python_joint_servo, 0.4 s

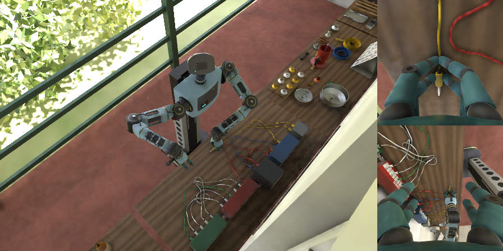R joints 63 118 -51 122 123 -90 -159, 296 -409 1136, 5 26 -96, -98 18 0, 89, tips 19 -52 131, 19 52 131, -19 52 131, -19 -52 131. L joints 66 -1 -109 94 64 -78 -87, 279 -77 816, 1 5 -100, 99 -17 0, 0, tips 19 4 132, 19 -8 133, -19 -15 131, -19 11 131. Torso joints 758. Base. Camera 825 -825 2594, -40 35 -85, 72 70 -5
right.servo_j([1.094, 2.056, -0.884, 2.134, 2.145, -1.571, -2.782])
right.gripper.move(0.089)
right.move_thumb(0.019, -0.052, 0.131)
right.move_index(0.019, 0.052, 0.131)
right.move_middle(-0.019, 0.052, 0.131)
right.move_ring(-0.019, -0.052, 0.131)
left.servo_j([1.155, -0.023, -1.903, 1.642, 1.119, -1.355, -1.516])
left.gripper.move(0.000)
left.move_thumb(0.019, 0.004, 0.132)
left.move_index(0.019, -0.008, 0.133)
left.move_middle(-0.019, -0.015, 0.131)
left.move_ring(-0.019, 0.011, 0.131)
torso.move(0.758)
base.move(0.000, 0.000, 0.000)

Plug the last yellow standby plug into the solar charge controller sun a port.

right.move_index(0.019, 0.053, 0.131)
left.servo_j([1.165, -0.018, -1.895, 1.658, 1.124, -1.365, -1.511])
left.move_thumb(0.019, -0.019, 0.118)
left.move_index(0.019, 0.027, 0.109)
left.move_middle(-0.019, 0.017, 0.113)
left.move_ring(-0.019, -0.020, 0.112)
